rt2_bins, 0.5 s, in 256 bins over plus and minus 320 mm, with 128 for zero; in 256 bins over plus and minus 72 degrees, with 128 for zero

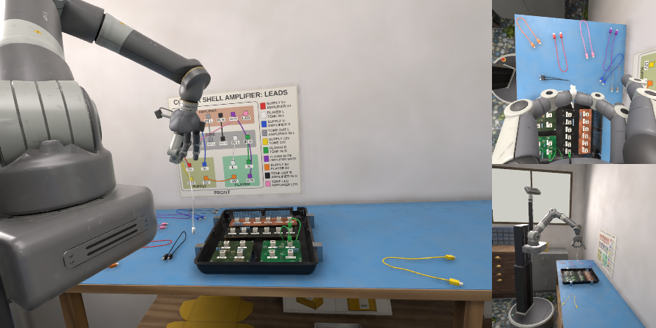R 538 231 292, -3 35 -94, 94 34 9, 4, tips 0 -16 159, 30 93 177, 0 12 160, -30 93 177. Base. Camera -128 -424 437, 85 50 -19, 49 -87 -8

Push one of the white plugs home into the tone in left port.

0 129 125 147 123 125 139 255 128 128 128 128 128 128 128 128 128 128 128 128 128 128 128
